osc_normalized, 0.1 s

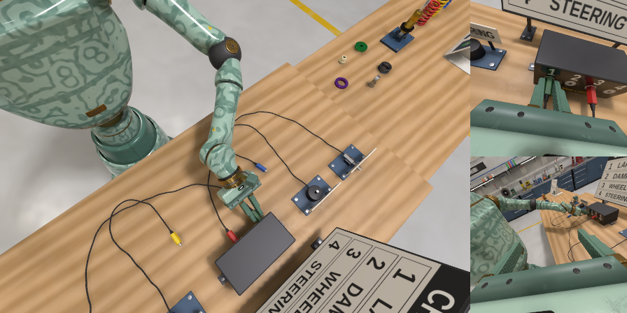R 381 -261 332, 6 97 -25, 98 -9 -15, 110. L 682 212 53, 81 5 -58, 7 -100 0, 16. Base. Camera 709 83 724, -28 26 -92, 60 80 4

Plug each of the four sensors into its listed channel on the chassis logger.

[0.000, 0.000, 0.000, 0.000, 0.000, 0.000, -1.00, 0.000, 0.001, 0.000, -0.004, -0.008, -0.014, 0.30, 0.000, 0.000, 0.000]
